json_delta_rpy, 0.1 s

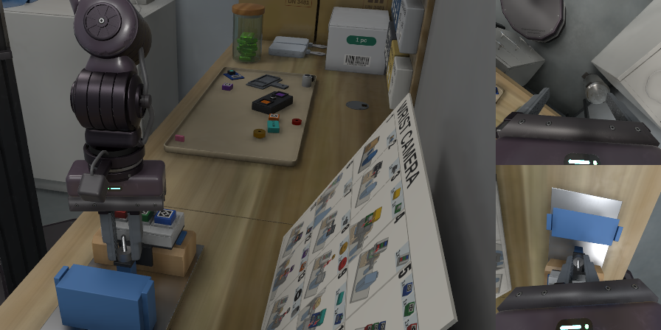R -14 -728 826, 0 0 -100, -91 43 0, 19. L 410 421 975, 0 0 -100, 0 100 0, 110. Base. Camera -146 -1283 1251, 43 77 -47, 88 -47 3

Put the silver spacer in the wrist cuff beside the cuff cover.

{"right": {"grip": 0.31}, "left": {"position": {"x": 0.0, "y": -0.3, "z": 0.2}}}
